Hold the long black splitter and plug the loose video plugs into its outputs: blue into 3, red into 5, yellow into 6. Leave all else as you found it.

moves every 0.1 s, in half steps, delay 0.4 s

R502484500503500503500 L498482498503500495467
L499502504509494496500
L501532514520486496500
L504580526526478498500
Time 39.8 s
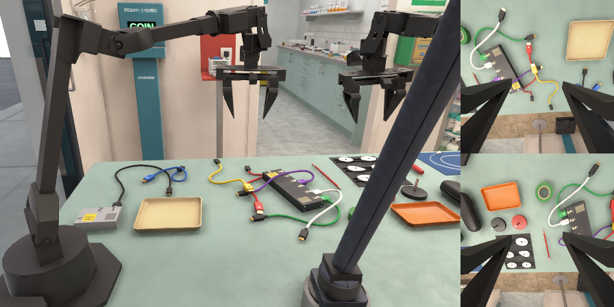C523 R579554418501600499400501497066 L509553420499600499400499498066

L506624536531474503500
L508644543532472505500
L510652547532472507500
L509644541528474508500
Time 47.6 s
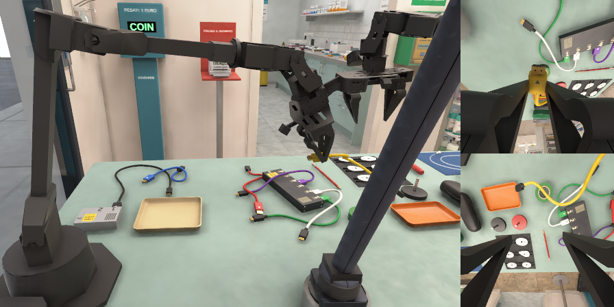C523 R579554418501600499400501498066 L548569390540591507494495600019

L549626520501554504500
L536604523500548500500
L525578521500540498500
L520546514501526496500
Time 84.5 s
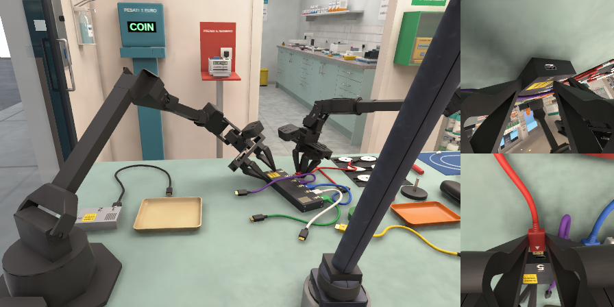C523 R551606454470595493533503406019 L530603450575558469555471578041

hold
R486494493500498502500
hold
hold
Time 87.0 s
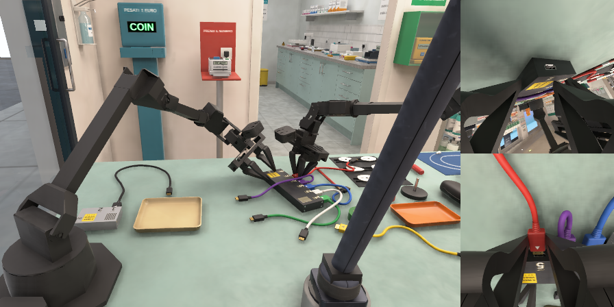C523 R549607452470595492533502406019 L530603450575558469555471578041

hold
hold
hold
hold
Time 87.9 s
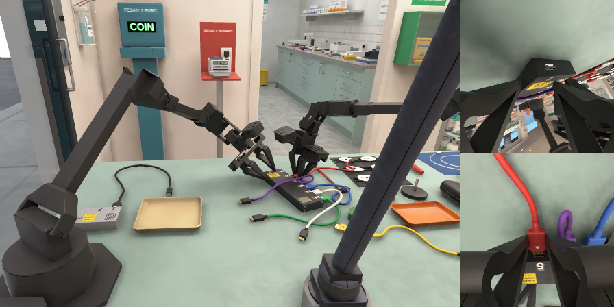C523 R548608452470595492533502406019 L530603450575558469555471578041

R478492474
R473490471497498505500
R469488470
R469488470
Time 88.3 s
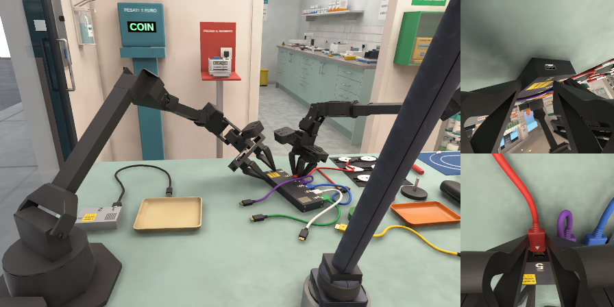C523 R548608452470595492534502406019 L530603450575558469555471578041

hold
hold
hold
hold
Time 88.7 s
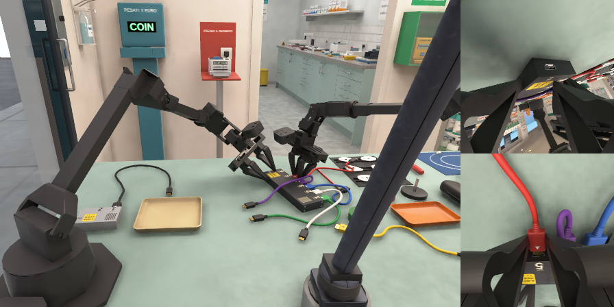C523 R548608452470595492533502406019 L530603450575558469555471578041

R470476474499498506500
R472464477501498506500
R473460479502498508500
R473456479
R473452479
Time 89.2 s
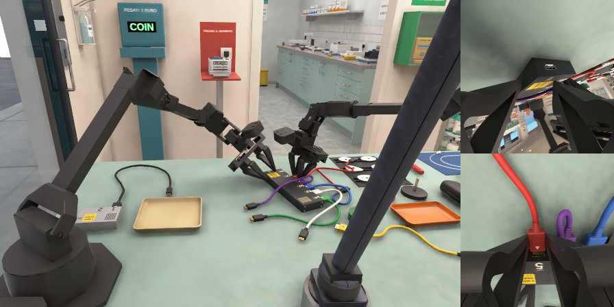C523 R548608452470595492533502406019 L530603450575558469555471578041

R470450478
R471448480504498509500
R471446480
R467446479
R464444475503498512500
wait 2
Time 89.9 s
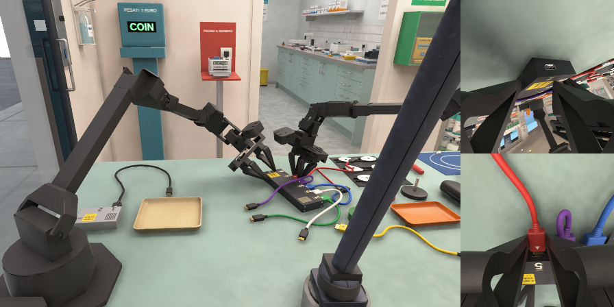C523 R548608452471595492533502406019 L530603450575558469555470578041

R457436475503496514500 L486568491491498516500
R453428472503496516500 L488566494493496514500
R446420469504496518500 L491564496
R439414466504496520500 L493562495
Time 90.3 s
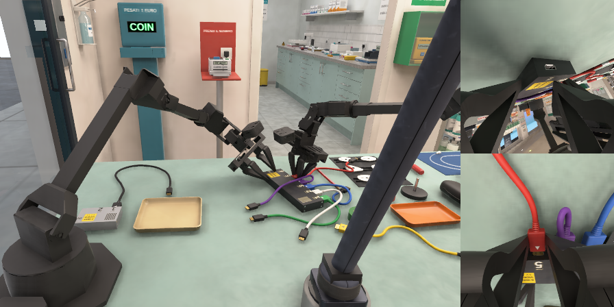C523 R548608451470595492533502406019 L530603450575558469555470578041

R433410464505496521500 L495562497492494512500
R430408460 L497560497
L497560497494494512500
R430410462 L497560497494494512507
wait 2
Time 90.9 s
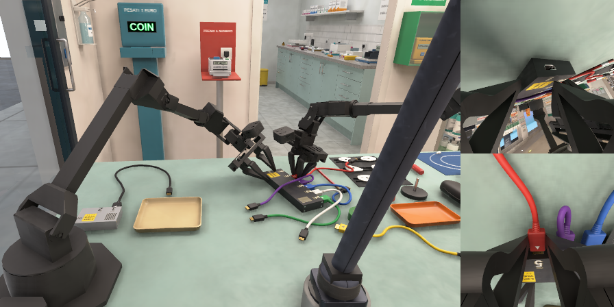C523 R547607451470595492533502406019 L530603451575558469555470578042

hold
hold
R434438459502494520500
R437458455500494516500
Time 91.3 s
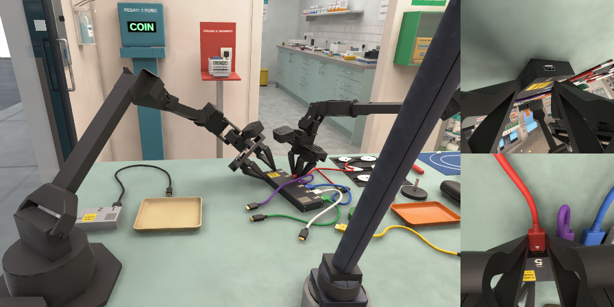C523 R547607451470595492532502405019 L530603451575558470555470578043

R436466453499494515500
R436470451
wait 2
R444476459498494517500
R451480464496492519500
R453482465495492524500
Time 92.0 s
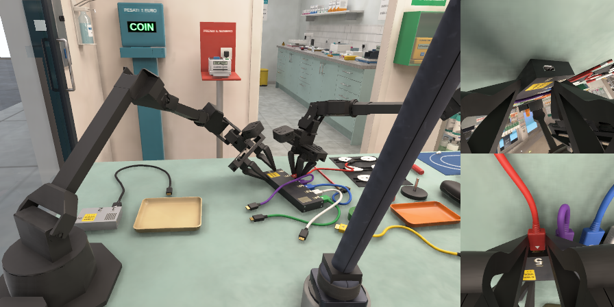C523 R547607451470595492532502405019 L530603451575558470554470578043

R456480467495494524500
R451478462495494522500
R446476459
R441472454498494517500
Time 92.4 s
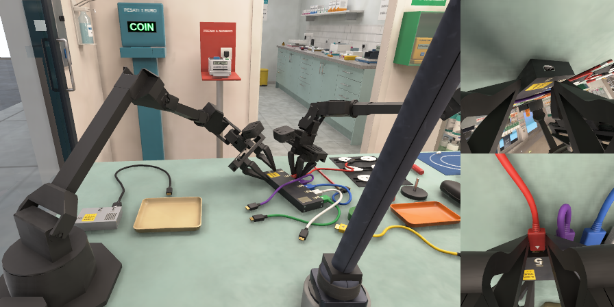C523 R547607451468594491533502406019 L530604451575558470554470578043

R436470451
hold
hold
R434454453500494516500
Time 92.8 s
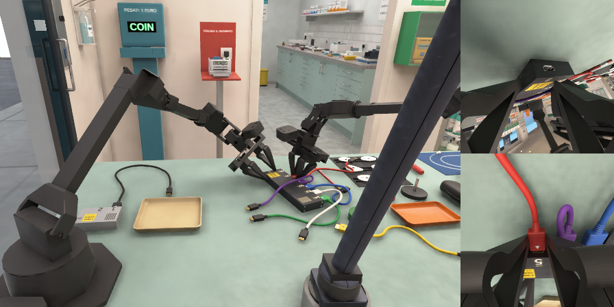C523 R547607451463592489533502406019 L530604451575558470554470578043

R433442456502494520500
R430434454
R428428455503494522500
R426426453
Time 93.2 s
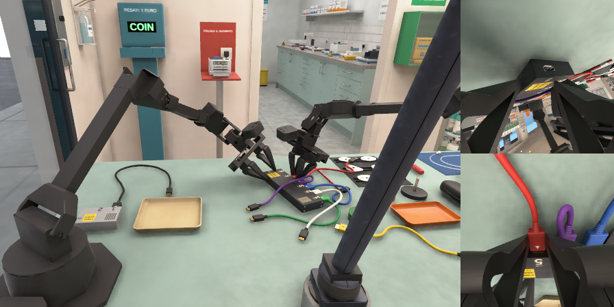C523 R547607451462592489533502406019 L530604451575558470554470578043

R424424451503494524500
R424422451
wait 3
R422416454505494523500 L499558494
R421410456506494525500 L499556494
R419404457508494527500
R417400457
R417398457
hold
hold
R434424461508494517500 L496560493492496512500
R451448466506496507500 L494562491
R464466469506498499500 L492562490491498514500
R474480473505498493500 L489562488
R475482473503498493500
hold
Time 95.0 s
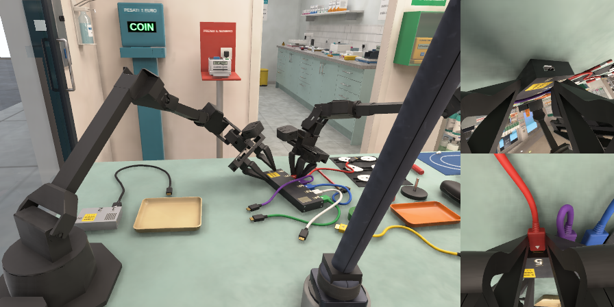C523 R547607451462592489533502406019 L530603451575558470554470578043

hold
hold
hold
R461470472500496508500 L492560490
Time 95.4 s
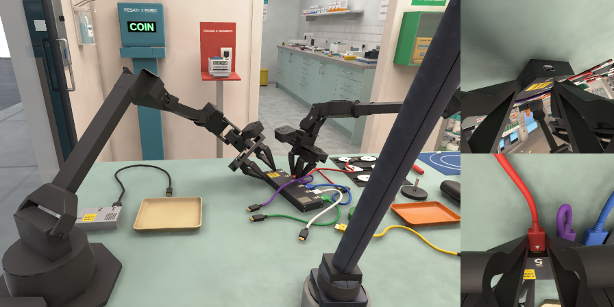C523 R547607451467594491532502405019 L530603451575558470555470578043

R448458469501496514500 L494560491491496514500
R439452464502496516500 L496558493490496512500
R430446460502496520500
R423442456 L499556494492494512500
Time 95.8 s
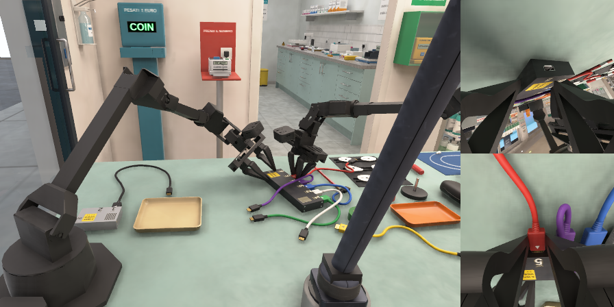C523 R547607451468594492531502405019 L530603451575559470555470578043

R418438453501496522500 L501556494
R417438451
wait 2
R412438446501496524500 L501560496
R406436439499496525500 L501564496
R401436434 L502564498492492512500
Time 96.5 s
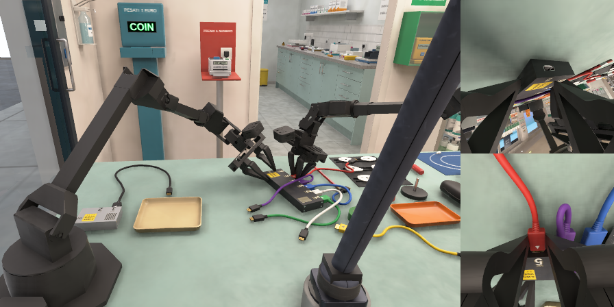C523 R547607451468594492531502405019 L530604451575559470555470578043

R398434428498494527500 L503564497
hold
R493470506505500505500 L505470505505500497510
hold
hold
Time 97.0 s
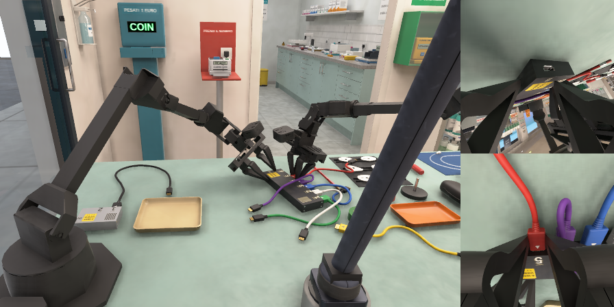C523 R546607451467594491531502405019 L530604451575559470554470578043

R493468504
L506472507
L505476505503498497490
R487466499503500505500 L500498500497498503500
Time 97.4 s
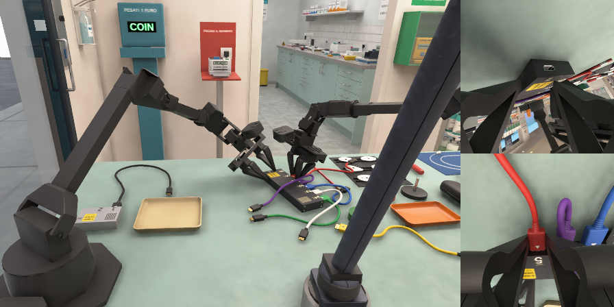C523 R546607451467594491531502405019 L530603451575559470555469577041

R482464494504500507500 L495524495492496508500
R470460486502500510500 L492542493490494512500
R458454477503500512500 L492556493491494514500
R441448464502498516500 L495558495
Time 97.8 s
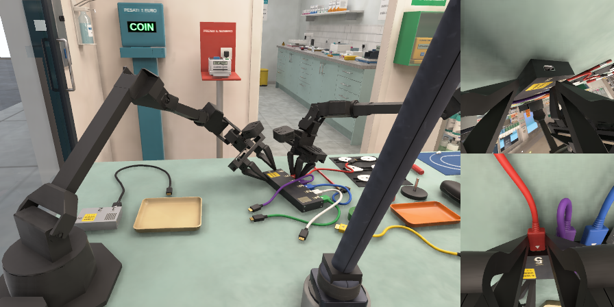C523 R546607451467594491531502405019 L530603451575559470555470578043

R426442451500498520500 L497556495494494512500
R413438440499496523500 L499554496
R403434432497496525500 L501552496
R400434430 L501552496494494510507
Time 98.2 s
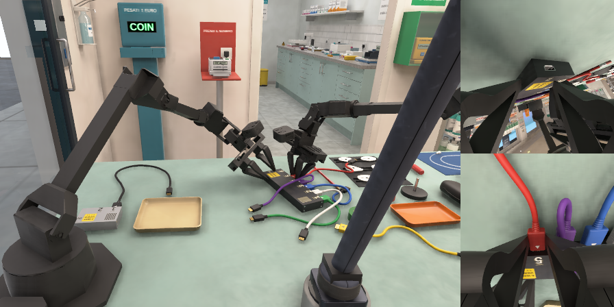C523 R546607451467594491531502405019 L530603451575559470554471579042

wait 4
R400434430500492527500
R400436430500490527500
R400436430502488526500
R400434430502486526500
hold
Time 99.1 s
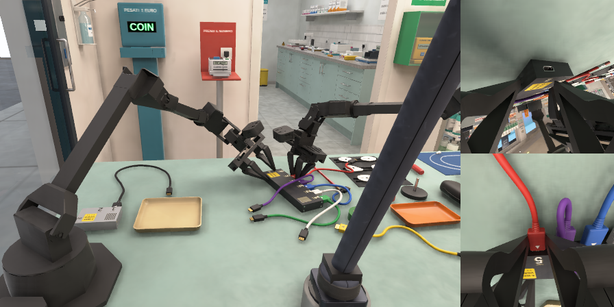C523 R546607451467594491530502405019 L530603451575559471554471579043

hold
hold
R450450470503496514500 L493554489492498512500
R491462504505500505500 L486556483491502514500
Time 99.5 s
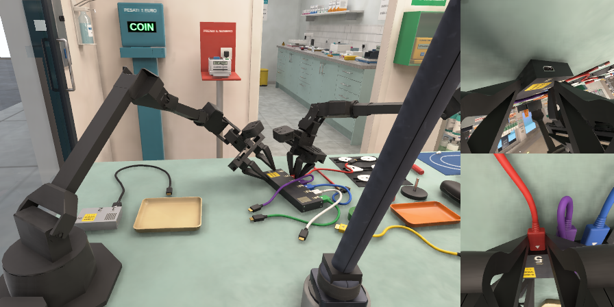C523 R546607451466594491531502405019 L530603451575559471554471579043

R501464512507502503500 L484556483
L484556483
hold
hold
R496462509505500505510
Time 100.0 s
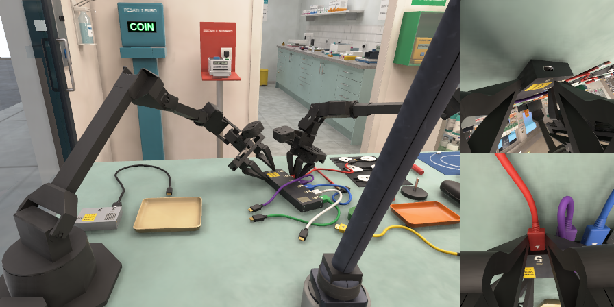C523 R546607451466594491532503405019 L530603451575559470554470579042

R493460506505500505505
hold
R488460501
hold
hold
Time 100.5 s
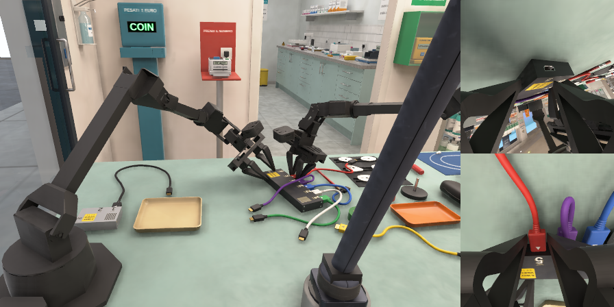C523 R546607451466594492532503405028 L530603451575559470554471579041

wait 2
R497428513508500508500
R507398523508502508500
R517366531
R525344529510506510509
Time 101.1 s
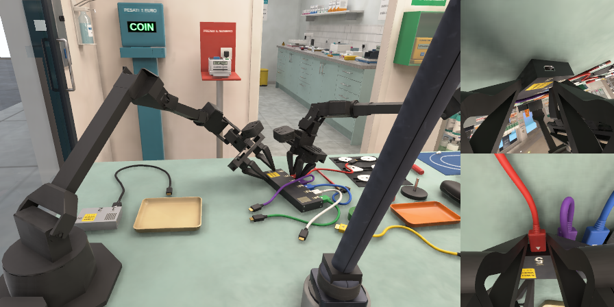C523 R546607451467594492532503405024 L530603451575559470554471579041

R525348494512516510500
R523366448512526510500
R521392393512540508500
R520412352512548506500
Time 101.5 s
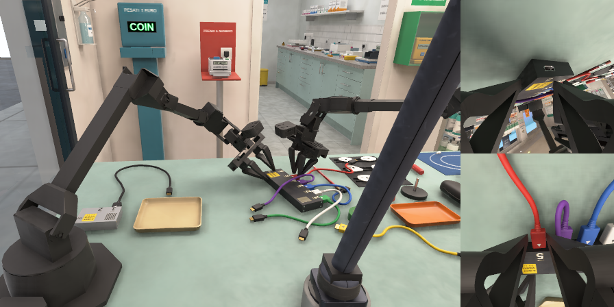C523 R548603453467594491532501405024 L530603451575559470554471579041

R521430329512554506500
R526444322512554506500
R527464320510556506500
R528482322510554506500
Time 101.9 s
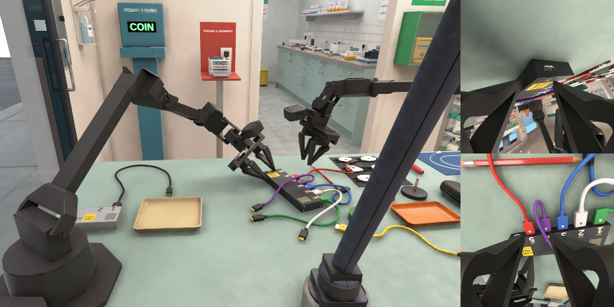C523 R553591445467594498516503401033 L530603451575559470554471579041

R529498326509554504500
R531506335507552505500
R526504361507542505500
R521498391505532505500
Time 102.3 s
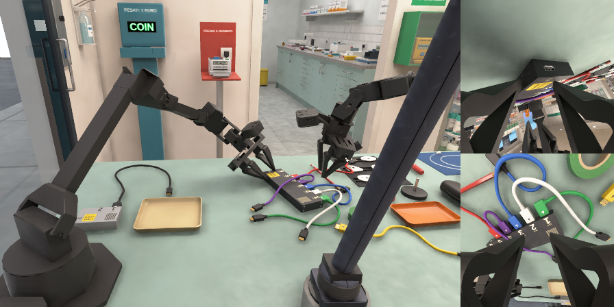C523 R556588418470595510483505402033 L530603451575559470554471579041

R511488432
hold
R499474488504502507500
R497472497
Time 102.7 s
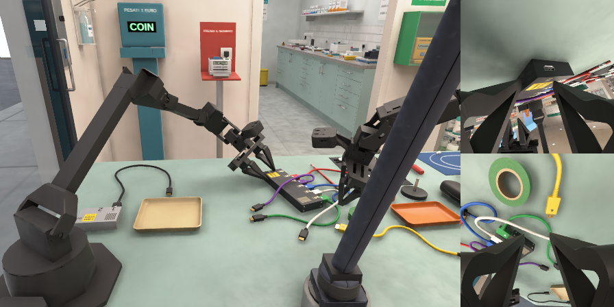C523 R561593393477595520455508411033 L530603451575559470554471579041

hold
R498478500
R503510503499506506500
R508544507497512505500
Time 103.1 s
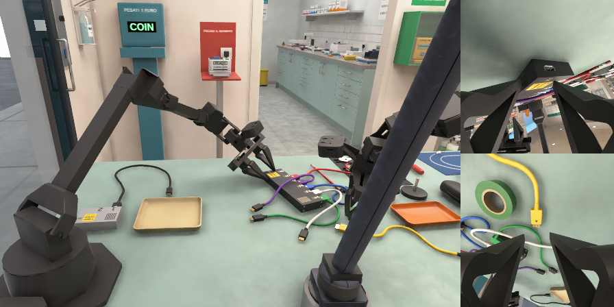C523 R562595387478595522450509414033 L530603451575559470554471579041

R510566508497516503500
R512578508496516501500
R510564506
R507544503
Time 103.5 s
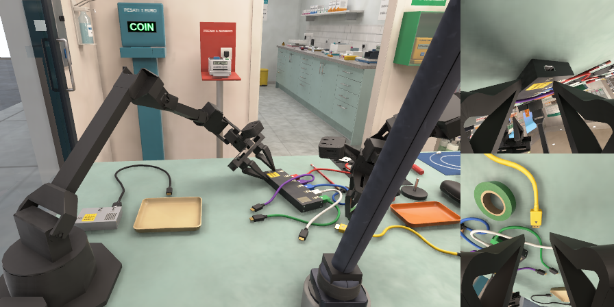C523 R563596387478595522449508414033 L530603451575559470554471579041

R503524503
R500512502
hold
hold
